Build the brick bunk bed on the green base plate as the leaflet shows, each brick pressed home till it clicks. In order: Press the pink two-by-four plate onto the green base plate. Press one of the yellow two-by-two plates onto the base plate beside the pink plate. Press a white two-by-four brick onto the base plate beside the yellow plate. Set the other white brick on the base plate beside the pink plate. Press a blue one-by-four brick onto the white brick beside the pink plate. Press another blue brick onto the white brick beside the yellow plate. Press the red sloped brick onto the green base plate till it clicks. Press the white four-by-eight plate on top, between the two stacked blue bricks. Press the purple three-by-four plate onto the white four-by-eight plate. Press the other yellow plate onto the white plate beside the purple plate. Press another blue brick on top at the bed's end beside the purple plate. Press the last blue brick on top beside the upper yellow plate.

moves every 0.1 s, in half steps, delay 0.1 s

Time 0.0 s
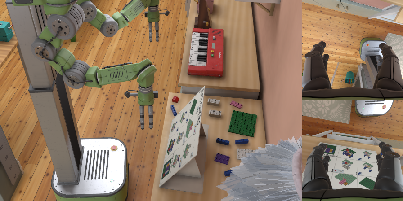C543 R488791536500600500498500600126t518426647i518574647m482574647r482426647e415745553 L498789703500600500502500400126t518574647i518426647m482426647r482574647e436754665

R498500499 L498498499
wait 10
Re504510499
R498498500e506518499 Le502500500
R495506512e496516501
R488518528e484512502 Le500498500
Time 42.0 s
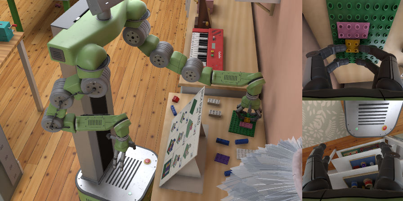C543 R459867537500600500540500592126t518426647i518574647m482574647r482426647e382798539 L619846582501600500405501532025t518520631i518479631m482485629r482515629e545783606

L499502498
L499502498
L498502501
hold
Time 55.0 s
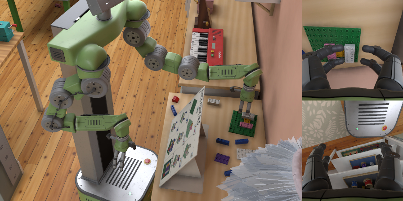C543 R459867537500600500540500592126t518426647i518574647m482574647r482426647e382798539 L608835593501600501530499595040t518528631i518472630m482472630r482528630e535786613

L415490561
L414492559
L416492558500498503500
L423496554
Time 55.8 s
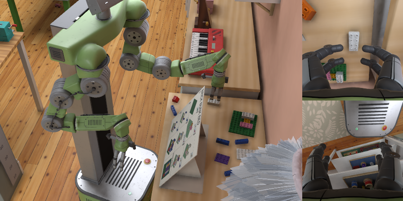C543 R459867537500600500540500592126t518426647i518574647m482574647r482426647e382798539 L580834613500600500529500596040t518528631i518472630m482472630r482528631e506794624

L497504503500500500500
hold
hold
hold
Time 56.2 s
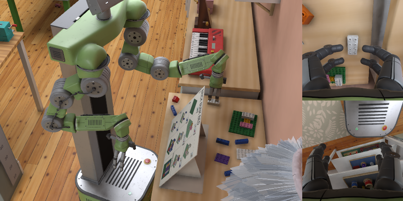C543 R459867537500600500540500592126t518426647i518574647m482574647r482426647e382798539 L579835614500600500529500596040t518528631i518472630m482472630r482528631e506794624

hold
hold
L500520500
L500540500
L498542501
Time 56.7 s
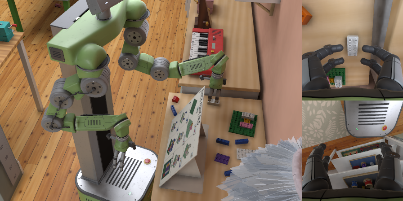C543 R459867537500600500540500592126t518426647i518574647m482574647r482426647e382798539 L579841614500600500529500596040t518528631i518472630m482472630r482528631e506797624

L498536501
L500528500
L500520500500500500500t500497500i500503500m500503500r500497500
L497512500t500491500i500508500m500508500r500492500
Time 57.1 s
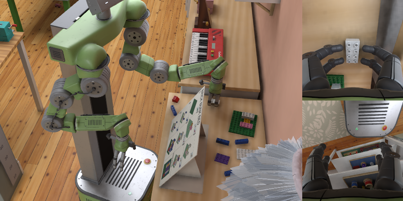C543 R459867537500600500540500592126t518426647i518574647m482574647r482426647e382798539 L579846614500600500529500596040t518528631i518472630m482472630r482528631e505800624

L498506501t500496500i500503500m500503500r500497500
Lt500498498i500504498m500504498r500496498
Lt500496497i500509496m500508496r500492496
Lt500491496i500514493m500514493r500486493
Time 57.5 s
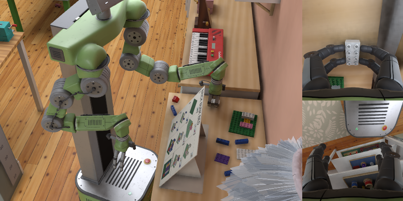C543 R459867537500600500540500592126t518426647i518574647m482574647r482426647e382798539 L579847614500600500529500596029t518522629i518477629m482478629r482522629e505801624

hold
Li500511495m500512495r500488495
hold
L499498498
L499486498
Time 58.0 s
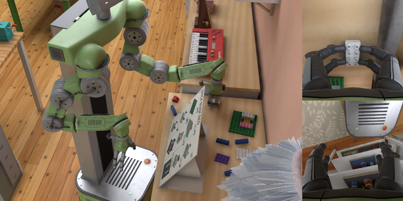C543 R459867537500600500540500592126t518426647i518574647m482574647r482426647e382798539 L579847614500600500529500596026t518521630i518479629m482479628r482521629e505801624

L502470496
L519460466
L537456431
L551464410
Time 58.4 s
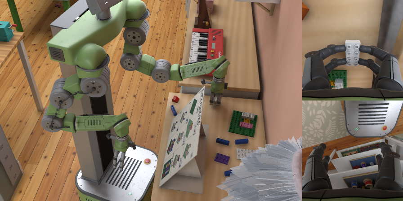C543 R459867537500600500540500592126t518426647i518574647m482574647r482426647e382798539 L585838604500600500529500596026t518521630i518479629m482479628r482521629e511796621

L560476405500502500500
L566484403
L567488405499504498500
L567496405
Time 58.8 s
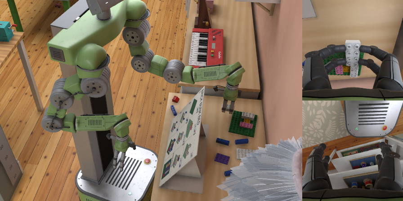C543 R459867537500600500540500592126t518426647i518574647m482574647r482426647e382798539 L597836585499600501531499595026t518521630i518479629m482479628r482521629e527789610

L565502406
L559510411497502497500
L551516423
L534520447
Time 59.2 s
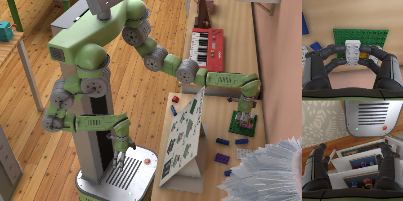C543 R459867537500600500540500592126t518426647i518574647m482574647r482426647e382798539 L611838564499600501532499595026t518521630i518479629m482479628r482521629e542778598

L517518471
L507512489
hold
hold
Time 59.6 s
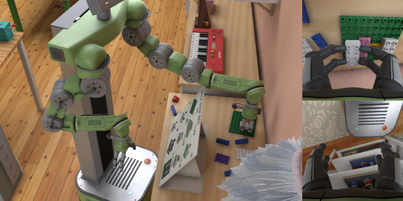C543 R459867537500600500540500592126t518426647i518574647m482574647r482426647e382798539 L613841562500600500532500595026t518521630i518479629m482479628r482521629e544775595

Lt501493495m500511496
hold
hold
hold
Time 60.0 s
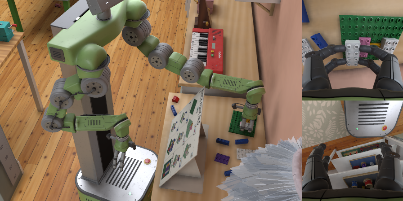C543 R459867537500600500540500592126t518426647i518574647m482574647r482426647e382798539 L613841562500600500532500595027t519521629i518478629m482479629r482521629e544776596

hold
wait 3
L496506501501500502500
L493514501501502502500
L494514499503502500500
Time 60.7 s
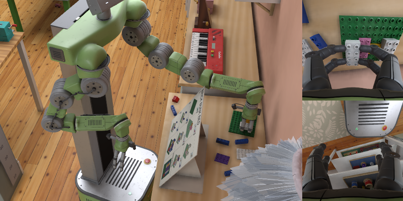C543 R459867537500600500540500592126t518426647i518574647m482574647r482426647e382798539 L613842562499600501532500595027t519521628i518478629m482479629r482521629e544776595

L497510500
L498506501500500500500
L498504501
L500502503
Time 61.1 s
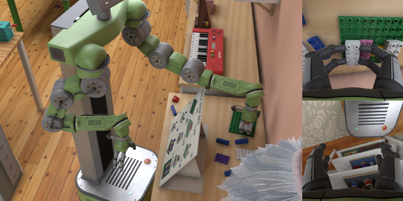C543 R459867537500600500540500592126t518426647i518574647m482574647r482426647e382798539 L612844562499600502533499594027t519521628i518478629m482479629r482521629e544776595

L498502504
L498502504
L500502503
hold
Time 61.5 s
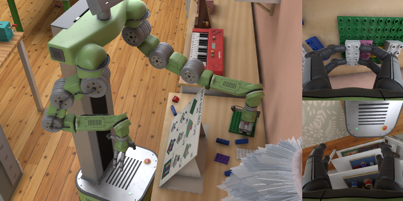C543 R459867537500600500540500592126t518426647i518574647m482574647r482426647e382798539 L613845562499600501533499594027t519521628i518478629m482479629r482521629e544776595

hold
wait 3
L497504500t499488494i501519490m501519490r501481490
L497510500t499483491i501526485m501525485r501474485
L498516501i501526484m501526484r501474484
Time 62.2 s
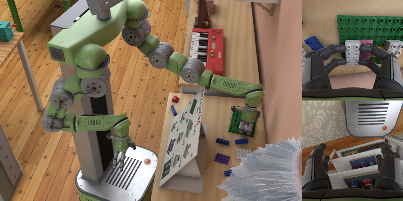C543 R459867537500600500540500592126t518426647i518574647m482574647r482426647e382798539 L613845562499600501533499595026t518521628i518479628m482479628r482521628e544776595

L498522501m501526485r501474484
L497528503i501526485m501526485
L497534503t501482491i500526485m500526484
L497534503
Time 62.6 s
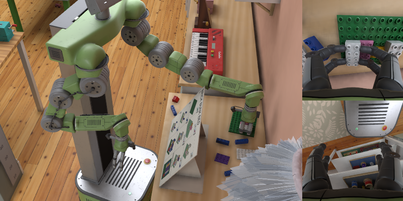C543 R458867537501600500540500592126t518426647i518574647m482574647r482426647e382798539 L613846562500600501532499595027t518521628i518479628m482479628r482521628e545775595

hold
hold
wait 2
L497514503t500491497i500515494m500515494r500485494
L497500503t499500500i500501500m500501500r500499500
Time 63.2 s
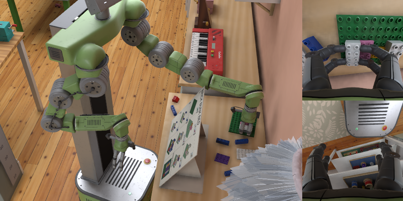C543 R458867537500600500540500592126t518426647i518574647m482574647r482426647e382798539 L613846562500600501533499594027t519521628i518479628m482479628r482521628e545776595

L496498501t500501500i500499500m500499500r500500501
Lt500502499r500501500
Lt500502500i500499500m500499500r500501500
Lm500499500
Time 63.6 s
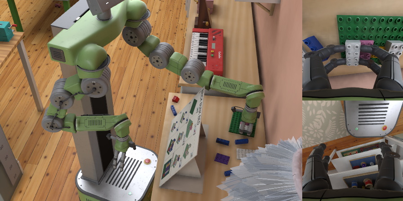C543 R459867537500600500540500592126t518426647i518574647m482574647r482426647e382798539 L613846562499600502533499594030t519523628i518477628m482477629r482523629e544776595

Lt500501500
hold
R498498501 L498498501t500499500
R498492501e501494502 L498490501e500488500
R500482500e501484502 L498480501e500478500
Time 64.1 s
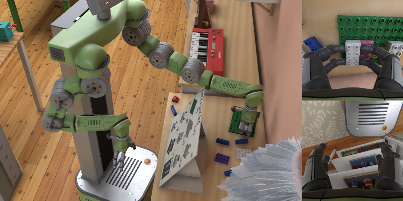C543 R459866537500600500540500592126t518426647i518574647m482574647r482426647e382797539 L612845562499600502533499594031t519523629i518477629m482477629r482523629e544775595

R500472500e501474502 L498472501e500470500
R498466501e501466502 L498464501t500502501i500498501m500498501r500502501e500462500
R498458501e500460500 L498456501e500458500
R498450501e500458500 L498450501t500503502i500497502r500503502e500456500
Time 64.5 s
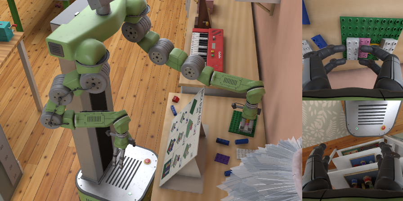C543 R459859537500600500540500592126t518426647i518574647m482574647r482426647e382790539 L612838562499600501533499594033t519524629i518476629m482475629r482524629e544768595

R498448501e501456502 L497446503m500498501e500456500
R498452501e503456500 L498448501e500454500
R500456500e503458500 L498454501e500454500
R498456501e501458502 L498454501e500454500
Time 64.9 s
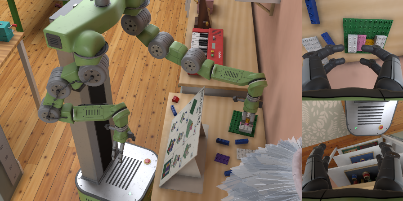C543 R459848537500600500540500592126t518426647i518574647m482574647r482426647e382780539 L612827562499600501533499594036t519526631i518474631m482474630r482526631e544758595

R498456501e501456502 L498454501e500456500
R498456501e503456500 L498456501e500456500
R498456501e503458500 L498456501e500454500
R498460501e500458500 L498458501e500454500
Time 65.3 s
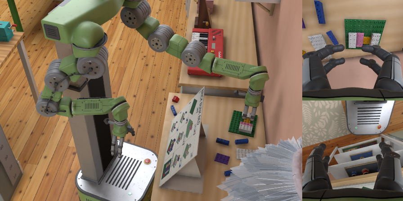C543 R459837537500600500540500592126t518426647i518574647m482574647r482426647e382770539 L612816562499600501533499594037t519526631i518474631m482474630r482526631e544748595

R498460501e501458502 L498458501e500456500
R498456501e501458502 L498456501e500456500
R498454501e501458502 L498454501e500456500
R498456501e503458500 L497454503e500456500
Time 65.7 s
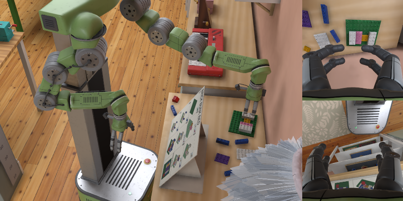C543 R459827537500600500540500592126t518426647i518574647m482574647r482426647e382761539 L612806562499600501533499594037t519526631i518474631m482474630r482526631e544739595

R498458501e503458500 L497456503e500456500
R498458501e503458500 L498458501e500456500
R498458501e501460502 L498458501e502456499
R498458501e501460502 L498456501e500456500
